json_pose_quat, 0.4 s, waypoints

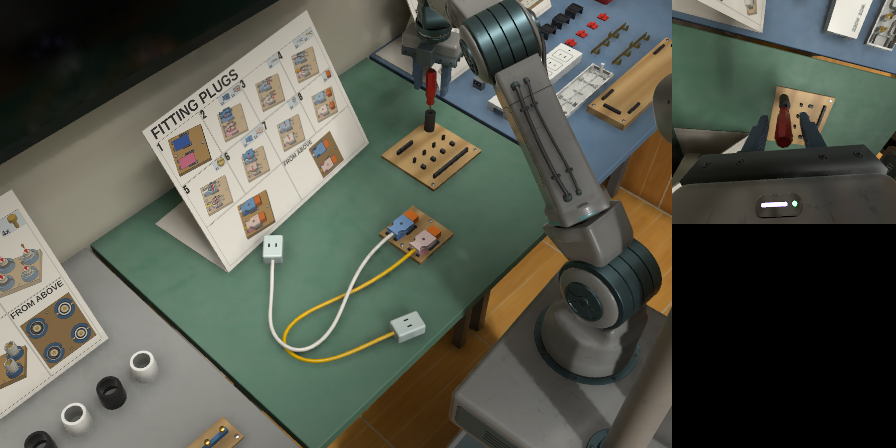R 578 -267 881, -4 1 -100, -97 -24 4, 44. Base. Camera -127 784 1932, 44 -48 -76, -75 -66 -2
{"arm": {"position": [0.578, -0.267, 0.881], "rotation": [0.007, 0.788, -0.615, -0.020], "gripper": 0.044}, "base": [0.000, 0.000, 0.000]}

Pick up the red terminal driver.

{"arm": {"position": [0.578, -0.266, 0.862], "rotation": [0.007, 0.788, -0.615, -0.019]}}
